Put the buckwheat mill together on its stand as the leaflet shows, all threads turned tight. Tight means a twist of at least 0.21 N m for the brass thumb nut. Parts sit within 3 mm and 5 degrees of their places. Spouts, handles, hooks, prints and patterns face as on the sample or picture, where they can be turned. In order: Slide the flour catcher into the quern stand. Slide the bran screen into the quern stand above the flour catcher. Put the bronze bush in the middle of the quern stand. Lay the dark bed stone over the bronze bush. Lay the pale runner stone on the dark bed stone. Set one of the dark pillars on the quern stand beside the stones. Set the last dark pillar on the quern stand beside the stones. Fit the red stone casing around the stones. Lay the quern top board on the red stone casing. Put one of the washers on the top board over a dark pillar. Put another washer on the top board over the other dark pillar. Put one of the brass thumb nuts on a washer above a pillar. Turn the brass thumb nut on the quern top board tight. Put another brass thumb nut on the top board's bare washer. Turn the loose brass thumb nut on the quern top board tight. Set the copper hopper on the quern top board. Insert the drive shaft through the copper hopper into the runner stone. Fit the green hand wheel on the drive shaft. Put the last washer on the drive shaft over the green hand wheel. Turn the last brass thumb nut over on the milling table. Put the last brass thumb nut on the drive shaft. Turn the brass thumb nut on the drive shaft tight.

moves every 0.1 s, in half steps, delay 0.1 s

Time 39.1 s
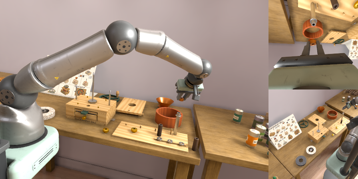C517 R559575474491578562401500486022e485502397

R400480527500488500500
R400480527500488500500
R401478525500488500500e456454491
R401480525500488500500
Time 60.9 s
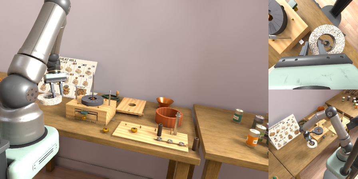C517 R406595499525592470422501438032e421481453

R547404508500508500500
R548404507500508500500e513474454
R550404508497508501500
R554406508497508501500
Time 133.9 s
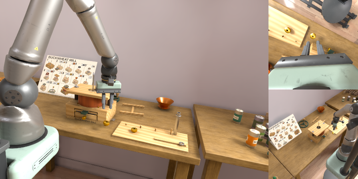C517 R474589462501600501410501457000e432467410

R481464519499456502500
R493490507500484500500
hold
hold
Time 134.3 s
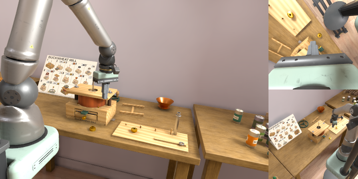C517 R471583465500600500424500434000e429466409

R500500500500500500500
hold
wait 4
R514512500
R532526499
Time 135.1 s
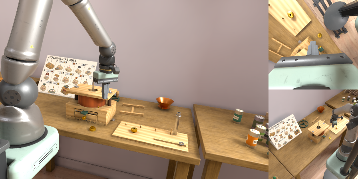C517 R472584465500600500424500434000e430467410

R548540499
R558548499500500500540
R568556498500500500540
R570558497500500500529
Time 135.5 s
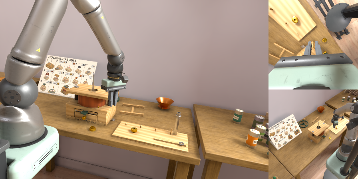C517 R485594464500600500424500434040e446472413

R570558497
R569558496
R566554497
R560548498
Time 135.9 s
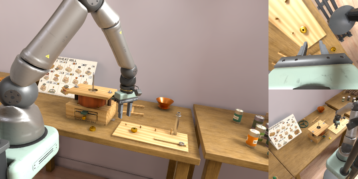C517 R500607464500600500424500434041e462482416

R550542499
R540534500
R529522499
R520514498
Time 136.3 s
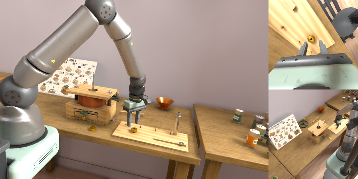C517 R509614464500600500425500434041e470488418

R508508498500498500500
hold
hold
hold
hold
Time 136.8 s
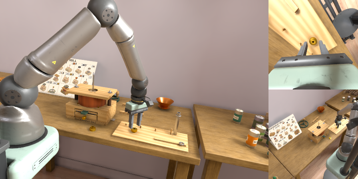C517 R510615463500600500425500434041e471489418

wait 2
R502502501500494500500
R502504501498486499500
R500506500498480499500
R499508502500480500500
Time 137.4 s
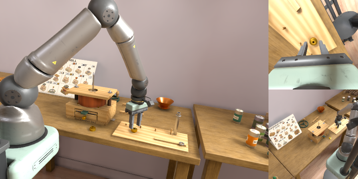C517 R510616464500600499432500427041e472490418

R500516500500486500500
R500522500500492500500
R500522500500496500500
R501520498
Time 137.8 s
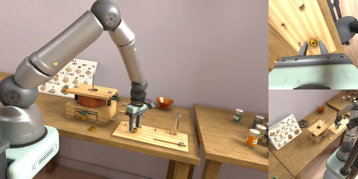C517 R510620463500600500437500422041e474492418

R500512500
hold
hold
R500500500500500500460
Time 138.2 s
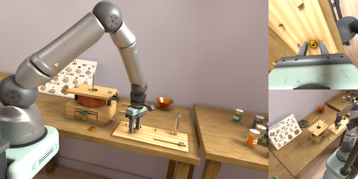C517 R511622463500600500437500422041e475493419

hold
hold
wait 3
R500482500
R496460500500498500500
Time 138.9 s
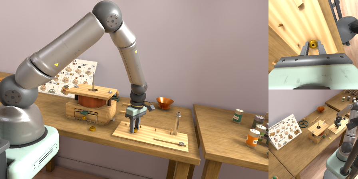C517 R510621463500600499437500422030e474492418

R473446495501488498500
R447444490500478500500
R424450490500470500500
R410458488499464502500
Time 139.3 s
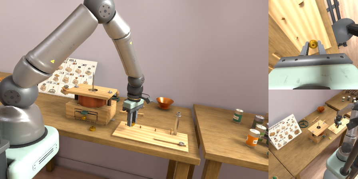C517 R502610462501600500447500415030e464482413

R405462485499462502500
R405462485499462502500e437460472
R407464486500462500500
R407464486500462500500
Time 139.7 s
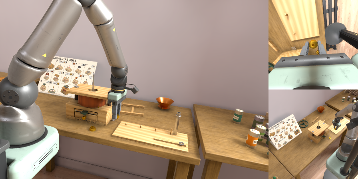C517 R482601459501600500474500404030e448473408

R405462490499460502500
R404462494499460502500
R408462508501458503500
R413458525501456503500
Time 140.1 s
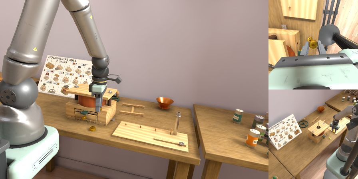C517 R461593457501600500504500400030e427466406

R425458547499456502500
R435460565500458500500
R447460580502458501500
R453460586501460503500
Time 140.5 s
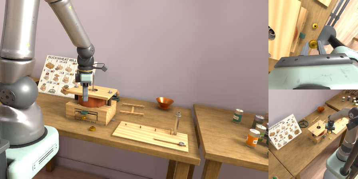C517 R445584469501600500536499407030e418464408

R459462588501462503500
R459464588500462500500
R457464587500462500500
R457466587502462501500
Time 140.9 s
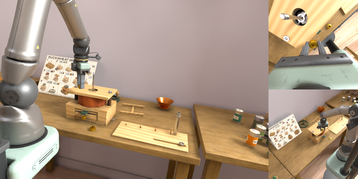C517 R435576488501600499563499422030e431468414

R458476585502458501500
R461492577500456500500
R474518557500460500500e551536561
R483538534502466501500
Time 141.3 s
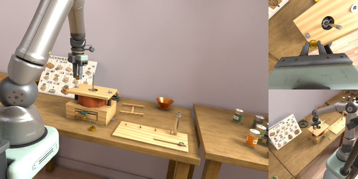C517 R427572506501600499584499446030e444475428

R493538515502476501500
R498528503501488498500
R498514499500496500500
R501504498500498500500
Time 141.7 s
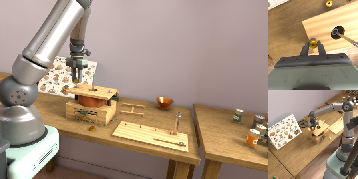C517 R425579509501600500591499459030e447478432

hold
hold
hold
hold
hold
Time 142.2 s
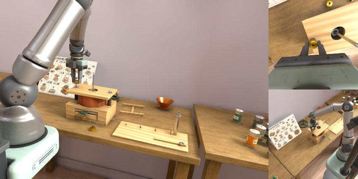C517 R425580508501600500592499460030e447478432

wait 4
R500502500
R500506500
R500508500
R500510500
R500510500
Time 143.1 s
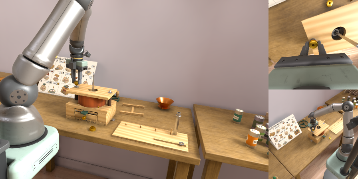C517 R425581508501600500592499460030e448479433

R500510500
R500510500
hold
R500500500
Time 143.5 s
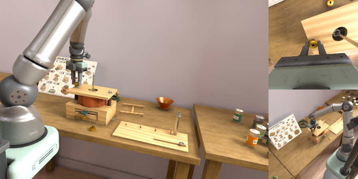C517 R425583508501600500592499460030e448479433

hold
hold
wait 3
R502500501500546500500
R502500501500590500500
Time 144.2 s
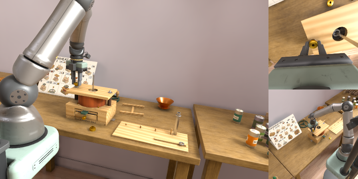C517 R425583508501600500585500447030e446478433

R502500501500604500500
R502500501500606500500
R502500501500606500500
R502500501500606500500
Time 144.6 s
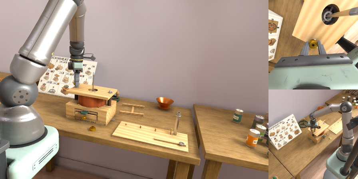C517 R425583508500600500521500402030e438475434

R502500501500606500500
R502500501501606498500
R502500501500606500500
R502500501500606500500
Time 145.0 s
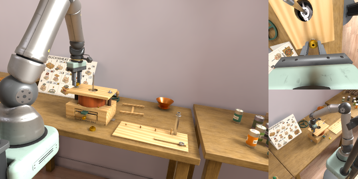C517 R425583508500600500443499418030e431473434

R502500501500606500500
R502500501500606500500e485498502
R502500501498606499500
R502500501500606500500
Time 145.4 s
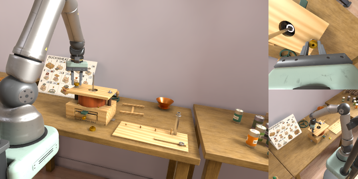C517 R425583508500600500401500485030e427472435

R502500501500606500500
R502500501500606500500
R502500501500606500500
R502500501500606500500
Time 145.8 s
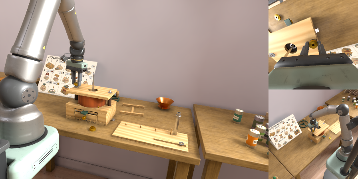C517 R425583508500600500421500561030e422471435

R502500501500606500500
R502500501500606500500
R502500501500606500500
R502500501500606500500
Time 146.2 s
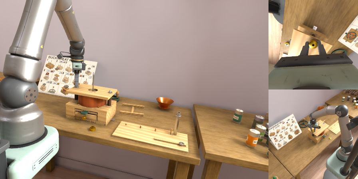C517 R425583508500600500490500600030e418471435

R502500501500606500500
R502500501501606498500e490498501
R500500500501606498500
R500500500500600500500
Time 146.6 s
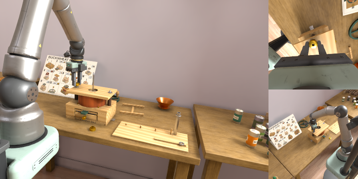C517 R425583508500600500566499575029e415471436

R499500502500562500500
hold
hold
hold
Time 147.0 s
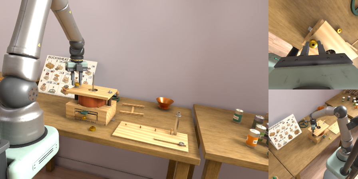C517 R425583508500600500584500554029e414471436

R501500503500500500510
hold
hold
R498500499500498500500
R498500499500474500500
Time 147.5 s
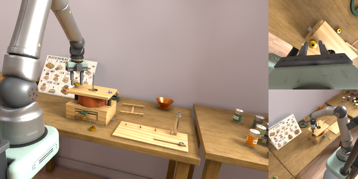C517 R425583508500600500584500554039e414471436

R500502500500432500500
R500502500500402500500
R500500500500394500500
R500500500500394500500
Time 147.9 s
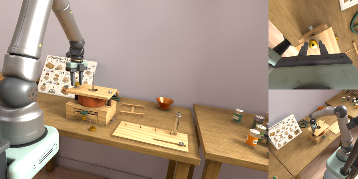C517 R425583508500600500543500590039e416471436

R500500500500392500500
R500500500500392500500
R500500500500394500500
R500500500500394500500
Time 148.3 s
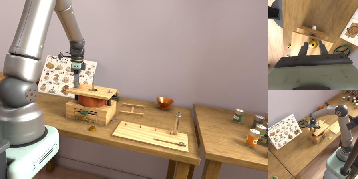C517 R425583508500600501463499593039e420471435

R500500500500394500500e523504498
R500500500500394500500
R500500500500394500500
R498500499500394500500
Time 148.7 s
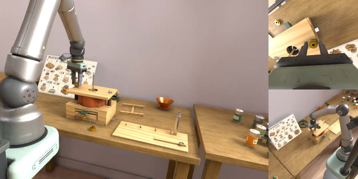C517 R425583508500600500407499537039e424472435

R500500500498394499500
R500500500498394499500
R500500500500394500500
R501500498500392500500e528504497
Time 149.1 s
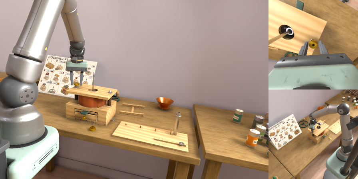C517 R425583508500600499409500458039e428472435

R500500500500392500500
R502500501500394500500
R500500500500394500500
R500500500500394500500
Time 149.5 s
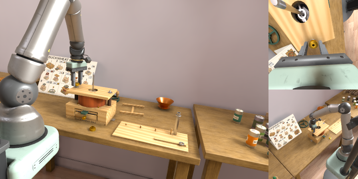C517 R425583508500600500469500405039e434474434

R500500500500394500500
R500500500500394500500
R500500500500394500500e540514497
R500500500500394500500
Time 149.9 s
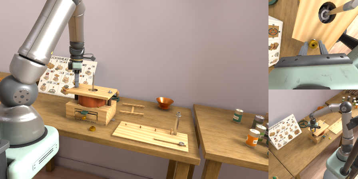C517 R425583508501600500548499412039e441476434

R500500500500394500500
R500500500500418500500
R500500500500462500500
R500500500
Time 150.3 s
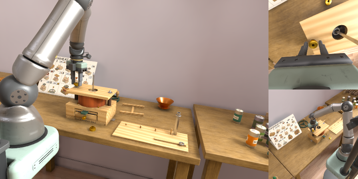C517 R426583508501600500592499461039e448479433

R500500500500500500500
R500500500500500500483
R500500500
hold
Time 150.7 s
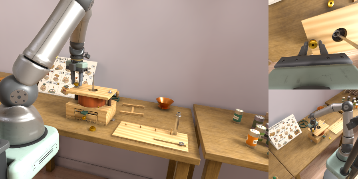C517 R425583508501600500593499463030e448479433

hold
R501500498500526500500
R501502498500570500500
R501502498500598500500
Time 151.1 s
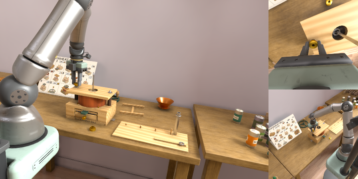C517 R425583508501600500581500441030e445478433

R501502498500608500500
R501502498500610500500
R500502500500608500500
R500502500500608500500
